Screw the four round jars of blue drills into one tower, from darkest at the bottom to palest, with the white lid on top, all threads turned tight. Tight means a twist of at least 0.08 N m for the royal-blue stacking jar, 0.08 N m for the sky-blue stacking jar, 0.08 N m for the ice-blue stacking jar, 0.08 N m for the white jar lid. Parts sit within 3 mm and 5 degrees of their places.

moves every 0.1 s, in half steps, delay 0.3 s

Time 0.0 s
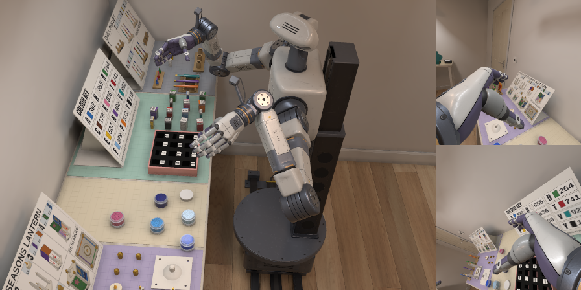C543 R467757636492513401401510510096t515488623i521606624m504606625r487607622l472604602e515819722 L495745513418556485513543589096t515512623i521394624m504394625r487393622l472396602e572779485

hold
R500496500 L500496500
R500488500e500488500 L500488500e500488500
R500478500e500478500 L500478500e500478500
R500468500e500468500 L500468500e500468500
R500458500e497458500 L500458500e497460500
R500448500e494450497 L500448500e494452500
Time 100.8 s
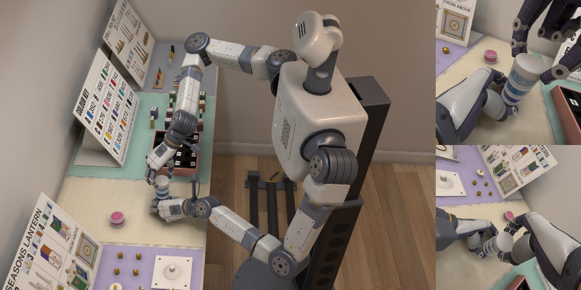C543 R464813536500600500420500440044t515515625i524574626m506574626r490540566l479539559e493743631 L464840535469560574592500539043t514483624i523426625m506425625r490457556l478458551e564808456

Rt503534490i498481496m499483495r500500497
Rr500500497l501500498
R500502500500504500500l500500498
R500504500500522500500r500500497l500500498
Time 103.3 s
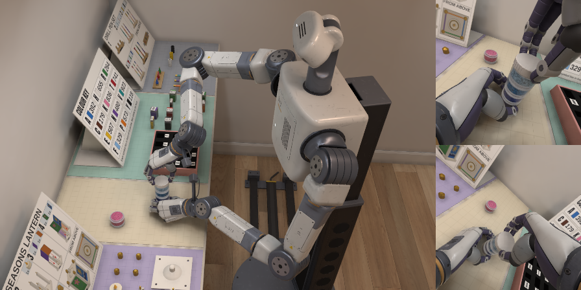C543 R464814536500600500400500494042t514518624i524575625m505574625r490543556l478541551e489752621 L464840535469560574592500539043t514483624i523425625m506425625r490457556l478458551e564808455

R500506498500532500500
hold
hold
hold
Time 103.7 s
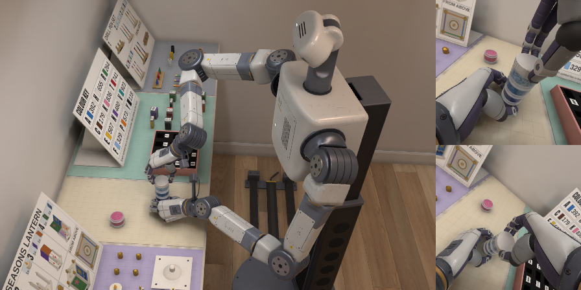C543 R464814536500600500400500507042t514518624i523575625m505574625r490543556l478541551e488754618 L464840535469560574592500539043t513483624i523425625m506425625r490457556l478458551e564808455

R498506500500524500500
R500506500500542500500
R500506498502532500500
hold
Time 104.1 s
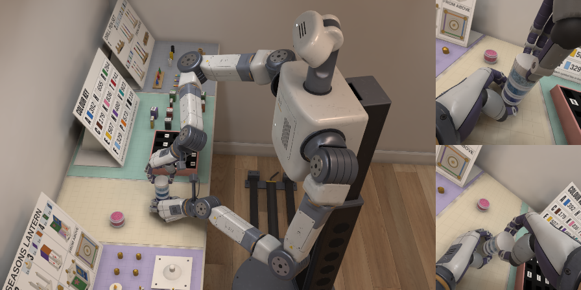C543 R464814536500600500401500512042t514518624i523575625m505574625r490543556l478541551e488754616 L464840535469560574592500539043t513483624i523425625m505425625r490457556l478458551e564808455

R500506502500504500500
hold
Lt506466491
R498506498500504498500
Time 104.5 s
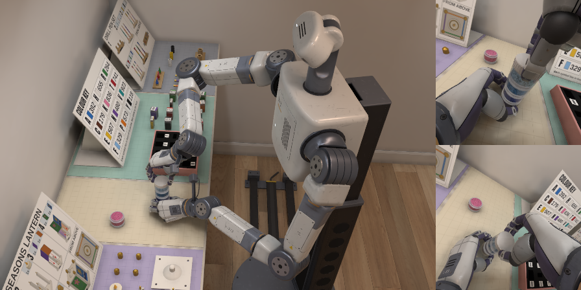C543 R464814536500600500405499531042t515518624i523575625m505574625r490543556l478541551e487757611 L464840535469560574592500539043t513483624i523425625m505425625r490457556l478458551e564808455

R498506500500522498500
R500506500500538500500e494516466
R500504500500532500500
hold
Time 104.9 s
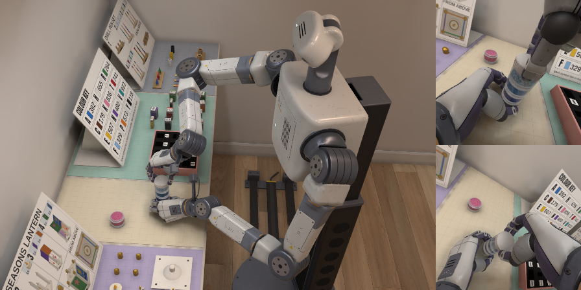C543 R464814536500600500405500532042t515518624i523575625m505574625r490543556l478541551e487757611 L464840535469560574592500539043t514483624i523425625m505425625r490457556l478458551e564808455

R500506500
hold
R500504500t507527493i498486497m501488496
R500502500t502509499i499495499m500496499
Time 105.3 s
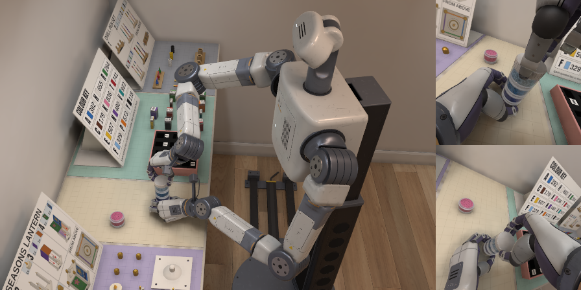C543 R464814536500600500413500548042t513518624i523575625m505574625r490543556l478541551e486759607 L464840535470560574592500538043t514483624i523425625m506425625r490457556l478458551e564808455

R500500500t500499500i500501500m500501500
Rt500497500i500503500m499503500
Rt501496500i500505500m499504500
R500500500t503490500i500511500m500511500r500498504l500500503
